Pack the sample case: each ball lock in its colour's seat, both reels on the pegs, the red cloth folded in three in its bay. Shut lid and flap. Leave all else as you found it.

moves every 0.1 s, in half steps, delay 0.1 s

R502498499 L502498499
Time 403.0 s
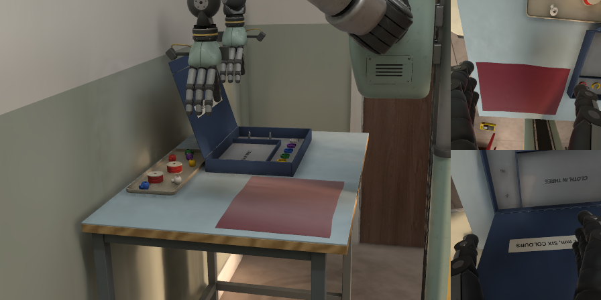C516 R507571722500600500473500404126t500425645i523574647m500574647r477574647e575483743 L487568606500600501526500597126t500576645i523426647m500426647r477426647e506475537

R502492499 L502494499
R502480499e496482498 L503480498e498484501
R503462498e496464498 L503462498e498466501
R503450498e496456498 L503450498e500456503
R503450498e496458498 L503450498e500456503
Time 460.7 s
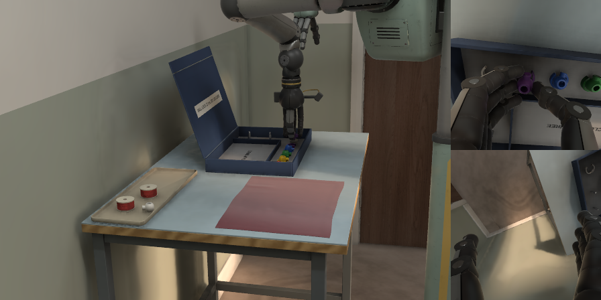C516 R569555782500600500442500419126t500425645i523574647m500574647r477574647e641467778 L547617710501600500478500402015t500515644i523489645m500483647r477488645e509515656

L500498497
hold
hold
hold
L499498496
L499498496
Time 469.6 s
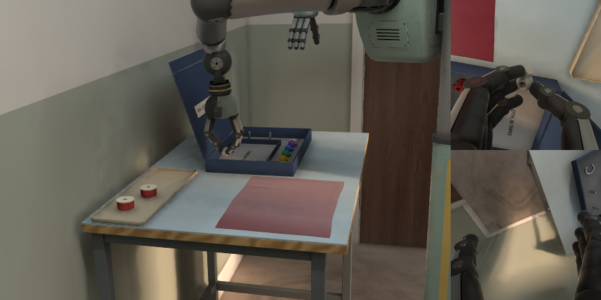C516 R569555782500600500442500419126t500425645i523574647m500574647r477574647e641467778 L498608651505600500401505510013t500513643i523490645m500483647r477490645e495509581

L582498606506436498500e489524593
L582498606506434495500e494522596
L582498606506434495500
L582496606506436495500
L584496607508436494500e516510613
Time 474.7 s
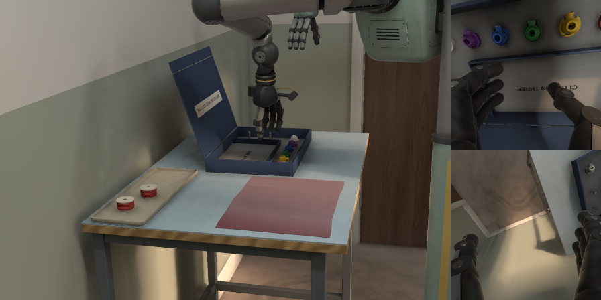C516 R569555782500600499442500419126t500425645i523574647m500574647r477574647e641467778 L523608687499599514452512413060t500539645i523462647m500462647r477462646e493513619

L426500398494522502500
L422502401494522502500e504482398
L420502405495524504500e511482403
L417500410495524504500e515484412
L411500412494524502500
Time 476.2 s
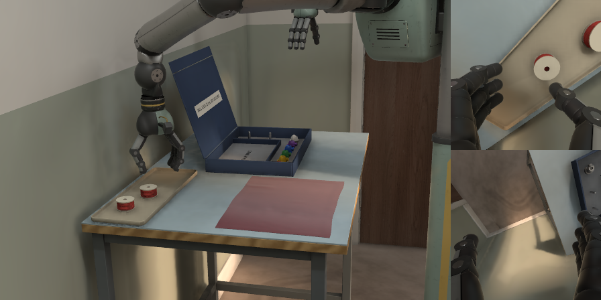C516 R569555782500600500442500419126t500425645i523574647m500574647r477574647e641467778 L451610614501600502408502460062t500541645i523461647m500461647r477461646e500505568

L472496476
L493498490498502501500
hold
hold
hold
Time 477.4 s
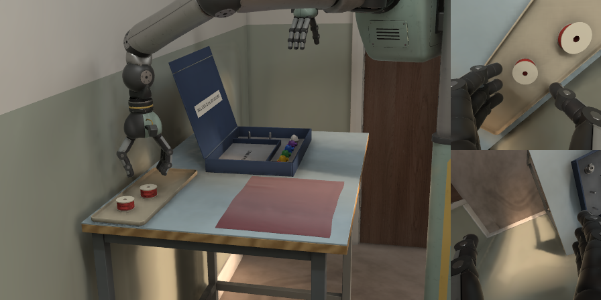C516 R569555782500600500442500419126t500425645i523574647m500574647r477574647e641467778 L446610610501600500407501465062t500541645i523461647m500461647r477461646e499505570

L503514500t500498500i500502500m500502500r500502500
L504530499t500497500i500501500m500501500r500501500
L504536499t500493500i500504500m500504500r500503500
L503534500t500497500i500503500m500503500
L503528500t500495500i500506500m500506500r500506500
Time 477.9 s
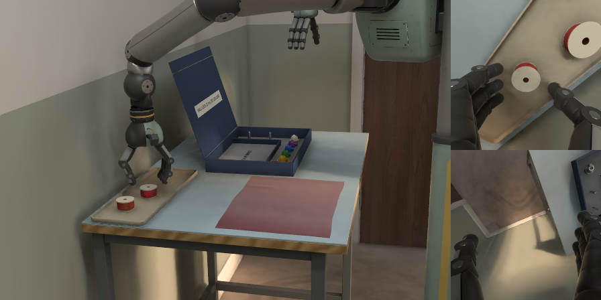C516 R569555782500600500442500419126t500425645i523574647m500574647r477574647e641467778 L447617610501600500407501465056t500537645i523463647m500463647r477463646e498507571

L502522499t500494500i500508500m500508500r500508500
L502510499t500490500i500510500m500510500r500511500
Lt500498500i500501500m500501500r500501500
L503498500t500495499i500503499m500503499r500502499
Lt500490498i500505499m500505499r500504499
Lt500486497i500508499m500508499r500508499
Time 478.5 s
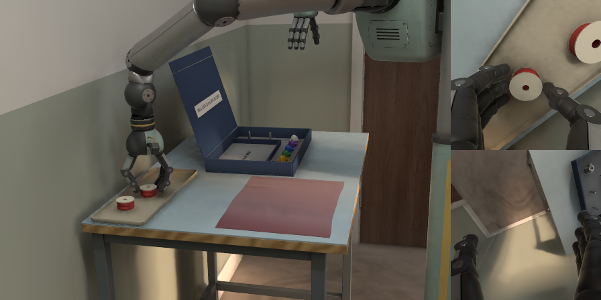C516 R569555782500600500442500419126t500425645i523574647m500574647r477574647e641467778 L447621610501600500407501464042t500531645i523471647m500471647r477471646e498510573

L503492500i500507499m500508499
L503470500i500505499m500511498r500505499
L508446504500502500500t500491498i500504499m500514497r500504500
L533432528500508500500t500491498m500515497
L563436556500516500500t500490498i500503500
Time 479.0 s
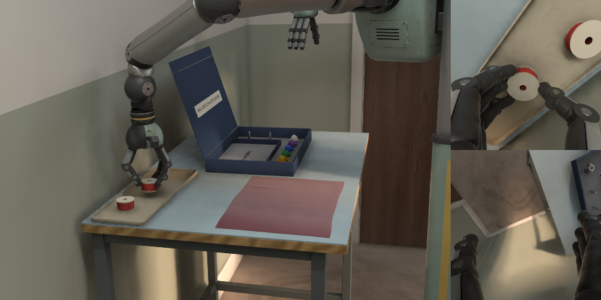C516 R569555782500600500442500419126t500425645i523574647m500574647r477574647e641467778 L447615610501600500406501465037t500525644i523479645m500470647r477479645e498507570

L584458575500522500500t500489497m500515496r500502499e500480500
L597482582500526500500e493484518
L601492587500526500500
L601494590502526499500t500490497m500514497r500501500
L601494587500526497500
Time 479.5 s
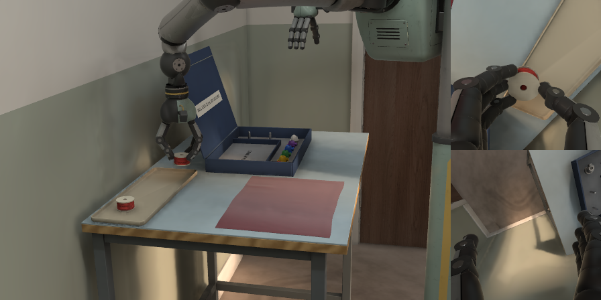C516 R569555782500600500442500419126t500425645i523574647m500574647r477574647e641467778 L469606630500600500401500485037t500525644i523480646m500470647r477481645e498502571

L600492586500526497500r500500501
L598494587502526499500t500491498e480494577
L595494592500528500500
L582492601500528500500t500492498i500501500m500512498
L562492611502526499500
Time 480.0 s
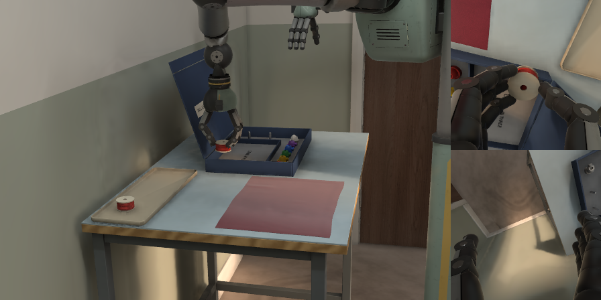C516 R569555782500600500442500419126t500425645i523574647m500574647r477574647e641467778 L496605655500600500401500511037t500525645i523480646m500470647r477480646e493502589

L542494618502526499500t500493498m500511498r500499500
L529494625500526500500e509498630
L522494628500526500500t500494499i500500499m500510498e520494632
L520492629502528499500e532494628
L523494629503528500500i500499500m500511498
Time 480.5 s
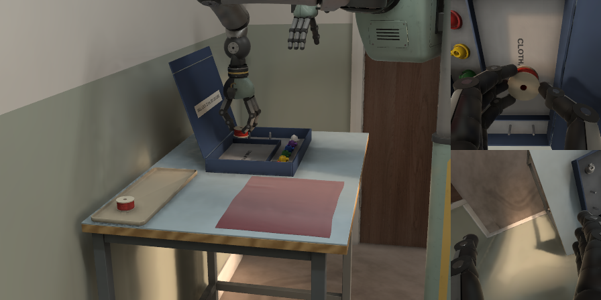C516 R569555782500600500442500419126t500425645i523574647m500574647r477574647e641467778 L507603689500600499406501535037t500525645i523480646m500470648r477480646e494502624

L521494626501526502500m500513497
L519492625501526502500t500494498
L520496622501526502500i500501500m500511497
L518512599503520500500m500510498
L512528571503514500500m500511497
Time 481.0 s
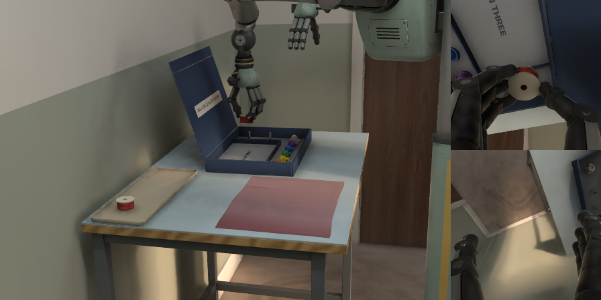C516 R569555782500600500442500419126t500425645i523574647m500574647r477574647e641467778 L513602724501600499419501558037t500526645i523479646m500471647r477479646e509502657

L503540535501508502500t500493498
L502542509t500492498m500512497
L499526498i500501500r500501500
L499506496
hold
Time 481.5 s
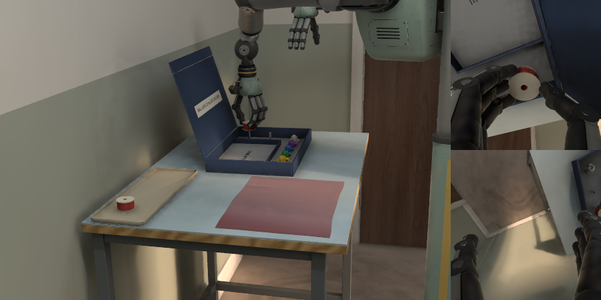C516 R569555782500600500442500419126t500425645i523574647m500574647r477574647e641467778 L514612735501600499423501564037t500526645i523480646m500471647r477479646e518509667

hold
hold
hold
L499498496
L500498493t500493498m500511497r500499500
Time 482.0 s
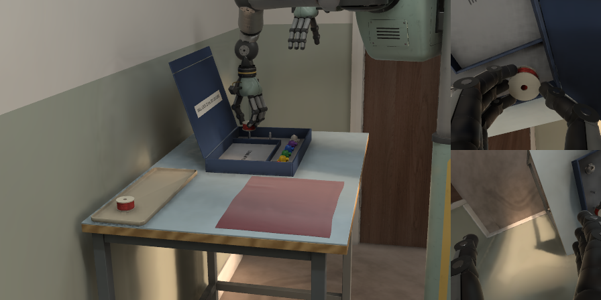C516 R569555782500600500442500419126t500425645i523574647m500574647r477574647e641467778 L514611735500600500423500563037t500526645i523480646m500471647r477480646e518509667

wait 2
Lt500492498
hold
L500500497r500501500
L500504500
L501506502
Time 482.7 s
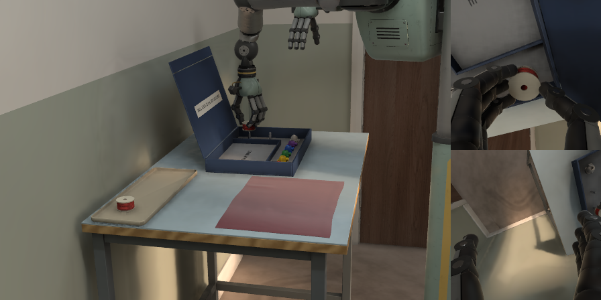C516 R569555782500600500442500419126t500425645i523574647m500574647r477574647e641467778 L514612734500600500423500563037t500526645i523480646m500471647r477479646e518509667

L503508500
L500508497
L500510497
L500510497
L502510496
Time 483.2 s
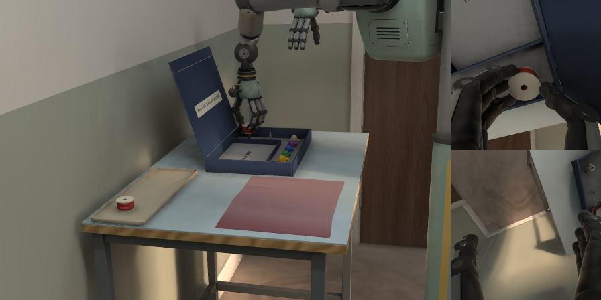C516 R569555782500600500442500419126t500425645i523574647m500574647r477574647e641467778 L514614735501600500423501563037t500526645i523480646m500471647r477480646e519511668

L500510497
L500508497
L502508496
L502510496
L500510497
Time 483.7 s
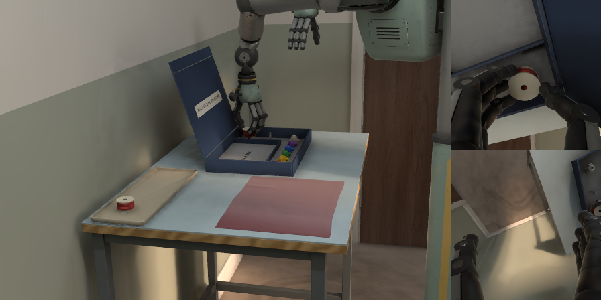C516 R569555782500600500442500419126t500425645i523574647m500574647r477574647e641467778 L514617735500600500423501563037t500526645i523480646m500471647r477480646e520513668

L500508497
L500508497t500496499m500506499
L500506497t500501500m500501500
L500504497i500499500m500499500r500499500
Lt500501500
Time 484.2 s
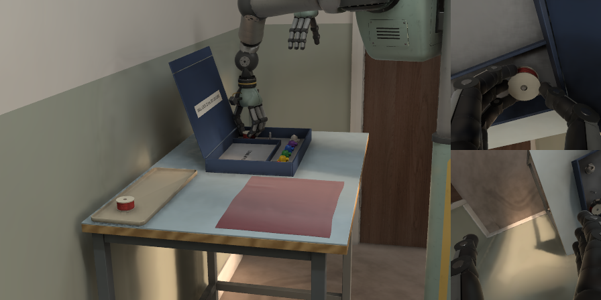C516 R569555782500600500442500419126t500425645i523574647m500574647r477574647e641467778 L514620735501600500423501563038t500526645i523480646m500470647r477480646e521515669

Lt500501500i500498500m500499500r500498500
Li500498500m500499500r500498500
Lt500505500i500494500m500495500r500494500
Lt500507500i500491501r500491501
Lt500507500m500497500
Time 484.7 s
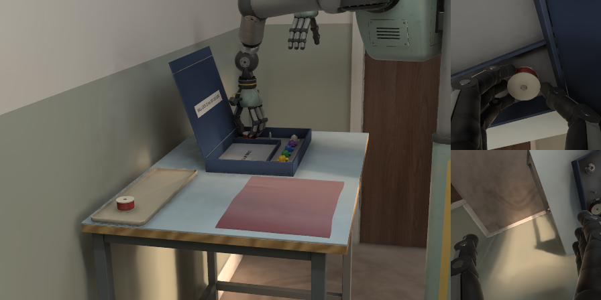C516 R569555782500600500442500419126t500425645i523574647m500574647r477574647e641467778 L514621735500600500423500563042t500528645i523478646m500468647r477477646e521516669

L499498496t500507499m500500499
Lm500502500
Lm500503500
Lt500502500i500499500m500503500
hold
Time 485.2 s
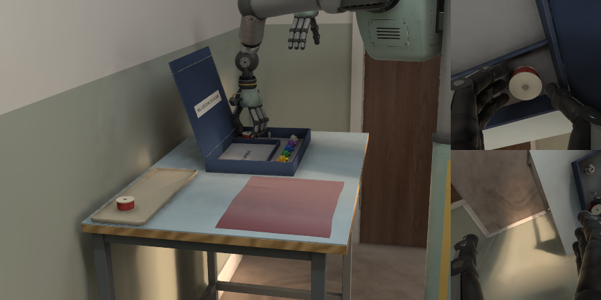C516 R569555782500600500442500419126t500425645i523574647m500574647r477574647e641467778 L514621735500600500423500563051t500535644i523470647m500466647r477470647e521515669

Lt500500501
Lt500499501
hold
Lt500498500
Lt500499500i500498500m500499500r500497500
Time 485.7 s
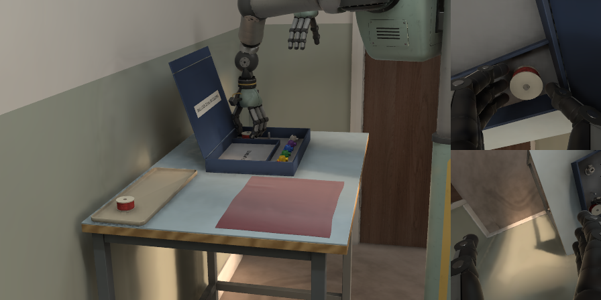C516 R569555782500600500442500419126t500425645i523574647m500574647r477574647e641467778 L514621735500600500423500563049t500535645i523469647m500468647r477470647e521515669

hold
L502488496i500498500
L501462494m500499500
L496440481t500502500i500497500m500497500r500497500
L491432447t500505500i500494500m500494500r500494500e451446449
L482438411t500506500i500494500m500494500e428446422
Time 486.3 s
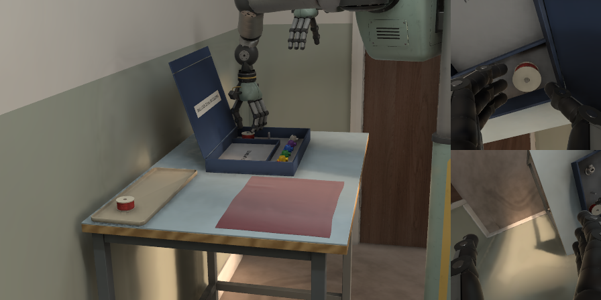C516 R569555782500600499442500419126t500425645i523574647m500574647r477574647e641467778 L514614734500600500423500564050t500535645i523467647m500467647r477467647e517510666

L478458385e424462400
L475478372499502498500e430474390
L477484371e443478388
L475484372499502498500i500499500e453480385
L477486373499502498500e464484387
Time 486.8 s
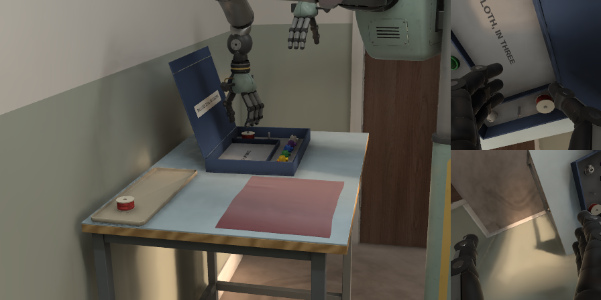C516 R569555782500600500442500419126t500425645i523574647m500574647r477574647e641467778 L508603704500600501423499564061t500540645i523462647m500462647r477462647e498499638

L475482372
L476484369499502498500
L474484370
L472486374500502500500
L465490377
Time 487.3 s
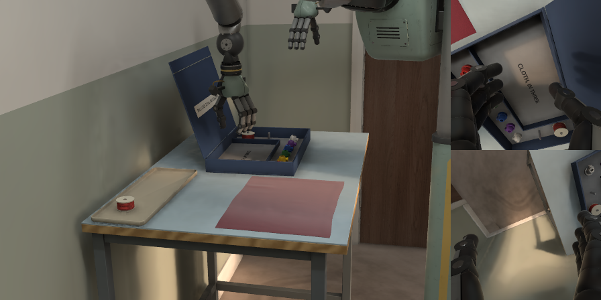C516 R569555782500600500442500419126t500425645i523574647m500574647r477574647e641467779 L501599669500600501424500566061t500540645i523461647m500462647r477462647e492496603

L448498385e521500393
L432506394497502500500e523502406
L419512403e522510422
L413516408500502500500e522512439
L411518409e521512450
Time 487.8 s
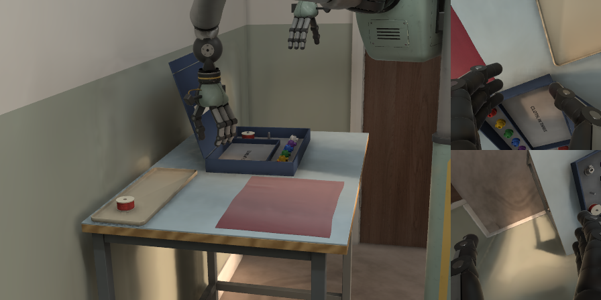C516 R569555782500600500442500419126t500425645i523574647m500574647r477574647e641467778 L485600638501600501426500567061t500540645i523461647m500461647r477462647e498497573

L409516410498502501500
L411516412e509520476
L409518410498502501500
L411518409
L411518412500502503500
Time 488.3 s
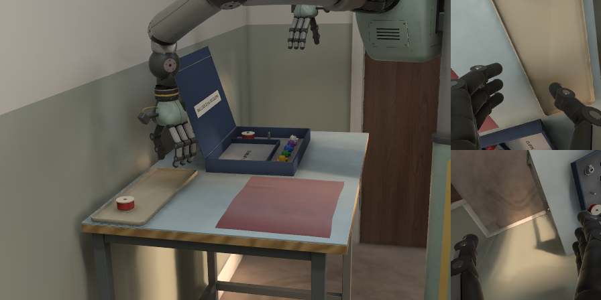C516 R569555782500600500442500419126t500425645i523574647m500574647r477574647e641467778 L459605613501600500427501568061t500540645i523461647m500461647r477462647e502501563

L413516415
L423512425500502503500
L444508444
L466504463
L485500483
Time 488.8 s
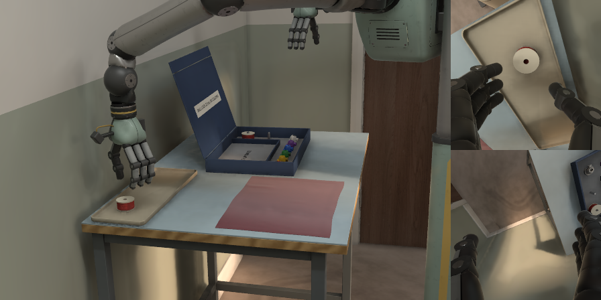C516 R569555782500600500442500419126t500425645i523574647m500574647r477574647e641467778 L438610592501600501428500569061t500540645i523461647m500461647r477462647e500504567

hold
hold
hold
hold
hold
L505498504
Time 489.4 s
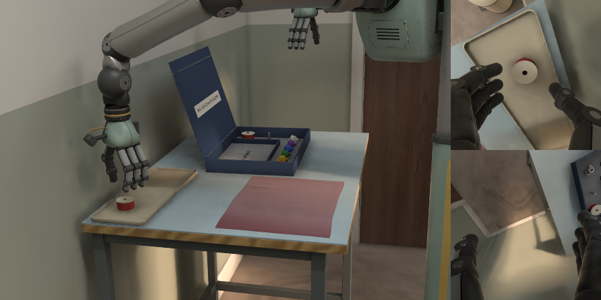C516 R569555782500600500442500419126t500425645i523574647m500574647r477574647e641467778 L436610590500600500428500569061t500540645i523461647m500461647r477462647e499505568

hold
hold
L503500500t500499500
L502514499r500501500
L500530497t500496500i500502500m500502500r500502500
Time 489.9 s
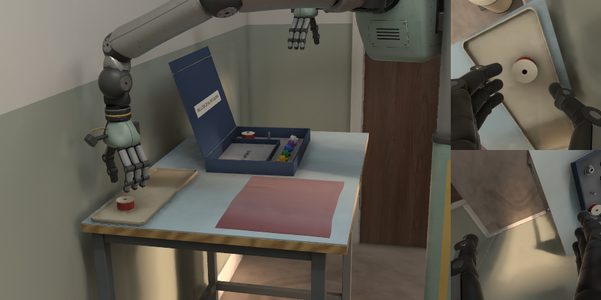C516 R569555782500600500442500419126t500425645i523574647m500574647r477574647e641467778 L436610590500600500428500569061t500540645i523461647m500461647r477462647e499505568

L502536496t500499500i500501500
L503532498t500496500i500505500m500505500r500504500
L502528499t500493500i500508500m500508500r500507500
L502522499t500490500i500511500m500510500r500510500
L504510499t500488500i500512500m500511500r500512500
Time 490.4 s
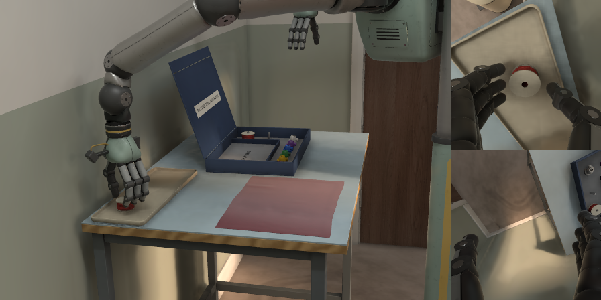C516 R569555782500600500442500419126t500425645i523574647m500574647r477574647e641467778 L435620589500600500428500569051t500535645i523467647m500467647r477467647e498510571

Lt500496499i500502499m500502499r500502499
L503498500t500492498i500504499m500504499r500504499
Lt500489496i500504498m500507498r500504498
L503492500t500488497i500506499m500509498r500506499
L501470502t500489497m500511498r500505499
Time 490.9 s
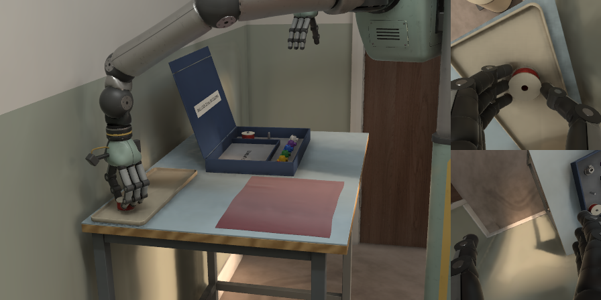C516 R569555782500600500442500419126t500425645i523574647m500574647r477574647e641467778 L436621589500600500427500569038t500527644i523476645m500471647r477476646e498511572

L506444505i500503500m500512498r500504500
L530428528i500503500m500514498
L556426553499496498500t500490498m500515497r500502500
L576446573499494498500i500503500r500502500
L588466587500494500500
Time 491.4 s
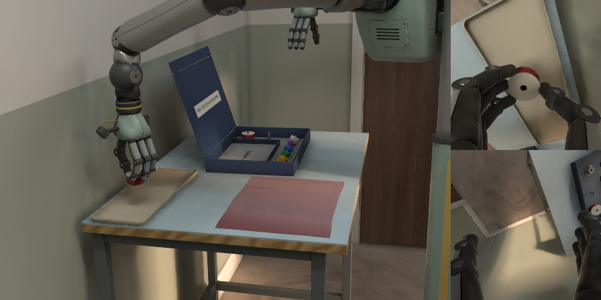C516 R569555782500600500442500419126t500425645i523574647m500574647r477574647e641467778 L443606598500600500426500568037t500526644i523479645m500470647r477480645e501504565

L593476593502496499500
L593478593502496499500t500489497i500503499m500516496r500502499
L593478590500494497500
L595478592500494497500e484490532
L595476592500494500500t500490497i500502499m500515496r500500501e479486543
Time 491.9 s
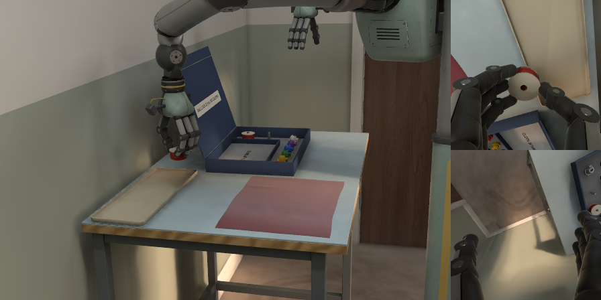C516 R569555782500600500442500419126t500425645i523574647m500574647r477574647e641467778 L468600623500600500423500564037t500526644i523480646m500471647r477482645e502502563

L593476593500494500500e476486555
L593478593502494499500e474488563
L590482593502494499500r500501500e474486576
L583486596500494497500e474474596
L573494603499494498500t500491498m500514497e476474617
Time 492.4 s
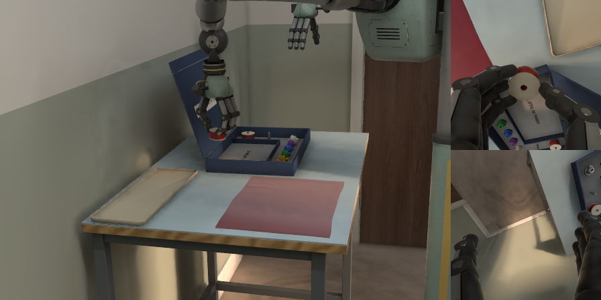C516 R569555782500600500442500419126t500425645i523574647m500574647r477574647e641467778 L493594649500600500420500560037t500526644i523480645m500471647r477481646e496498578

L564502612500494500500
L558508613500494500500i500501500r500500499
L557510615502494499500t500491498
L557510615502494499500
L555510616503494500500e523510629
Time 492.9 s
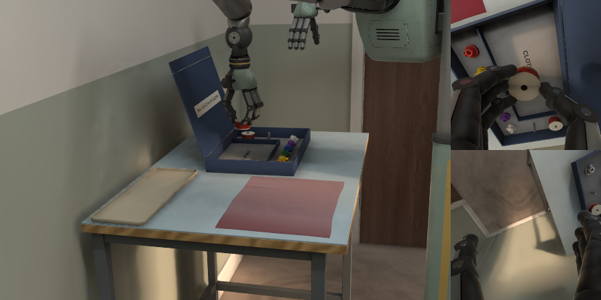C516 R569555782500600500442500419126t500425645i523574647m500574647r477574647e641467778 L508596677500600500417501556037t500526645i523480645m500471647r477481645e492496611

L554510614501496502500e532504625
L555512616500496500500e546496627
L554512614502494499500e556500620
L551508614503494500500e559510608
L552512608501494502500e564522602
